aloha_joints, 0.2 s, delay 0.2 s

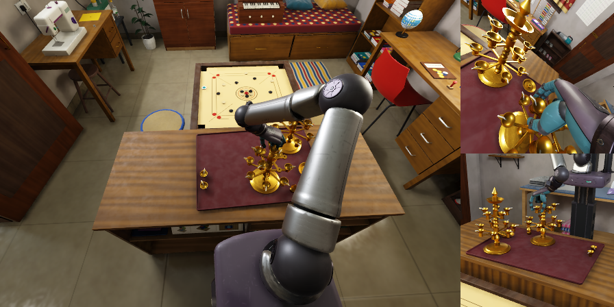R joints 25 60 43 93 98 -80 -34, 549 -88 1003, 0 -7 -100, -4 -100 7, 41, tips 15 19 124, 23 75 125, 6 75 125, -10 40 63, -22 40 57. Torso joints 842. Base. Head -6 54. Camera 15 146 1717, 58 -6 -81, -10 -100 0
[0.443, 1.044, 0.756, 1.628, 1.719, -1.402, -0.597, 0.43, 0.015, 0.019, 0.124, 0.023, 0.075, 0.125, 0.006, 0.075, 0.125, -0.010, 0.040, 0.063, -0.022, 0.040, 0.057, 0.842, 0.000, 0.000, 0.000, -0.099, 0.951]

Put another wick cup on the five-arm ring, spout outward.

[0.446, 1.032, 0.763, 1.631, 1.728, -1.408, -0.605, 0.44, 0.015, 0.019, 0.124, 0.023, 0.075, 0.125, 0.006, 0.076, 0.125, -0.010, 0.040, 0.065, -0.021, 0.039, 0.060, 0.842, 0.000, 0.000, 0.000, -0.099, 0.950]
